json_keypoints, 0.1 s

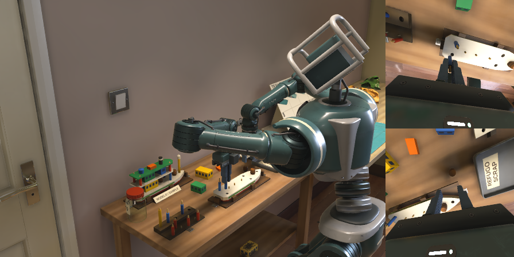R 411 -74 78, 1 0 -100, -18 -98 0, 37. L 338 172 103, 0 0 -100, 2 -100 0, 9. Base. Camera -479 1213 817, 64 -68 -36, -73 -68 -2
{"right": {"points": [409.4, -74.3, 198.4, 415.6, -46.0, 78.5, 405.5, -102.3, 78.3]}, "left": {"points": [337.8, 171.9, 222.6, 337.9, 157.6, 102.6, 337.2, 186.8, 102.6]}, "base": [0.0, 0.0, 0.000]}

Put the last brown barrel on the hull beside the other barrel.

{"right": {"points": [431.8, -90.7, 179.4, 440.0, -62.9, 59.5, 426.0, -118.3, 59.3]}, "left": {"points": [336.9, 164.4, 212.6, 336.6, 154.5, 92.6, 336.7, 174.7, 92.6]}, "base": [-0.1, 0.0, 0.000]}
